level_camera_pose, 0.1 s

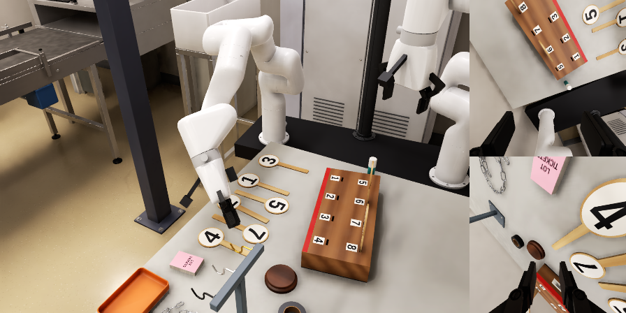R -53 707 760, 35 75 -56, -1 60 80, 34. L 391 470 892, -2 100 0, -58 -1 81, 89. Camera 1628, -4 56 82, 100 6 0
R487677440535575444499560580034 L598617473498600500442499581089

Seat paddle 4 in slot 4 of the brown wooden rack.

R484678441534579449512550586034
